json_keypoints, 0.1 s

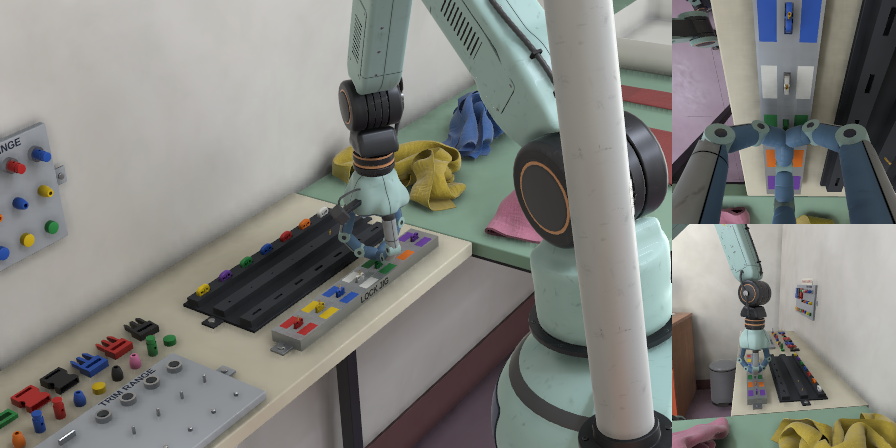R 323 -310 31, 0 0 -100, 69 -72 0, 0, tips 0 -5 132, 6 5 132, -5 4 132. Base. Camera -176 1067 855, 34 -82 -46, -94 -34 -7
{"arm": {"points": [322.8, -310.1, 150.8, 316.0, -303.2, 30.7, 329.9, -317.7, 30.8], "thumb": [0.0, -5.4, 131.9], "index": [6.3, 5.2, 132.2], "middle": [-5.4, 3.6, 131.9]}, "base": [0.0, 0.0, 0.000]}

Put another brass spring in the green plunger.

{"arm": {"points": [322.9, -309.6, 149.4, 316.2, -302.8, 29.4, 330.0, -317.2, 29.5], "thumb": [-1.0, 1.2, 126.4], "index": [-4.8, -1.8, 121.2], "middle": [0.1, 1.1, 129.4]}}
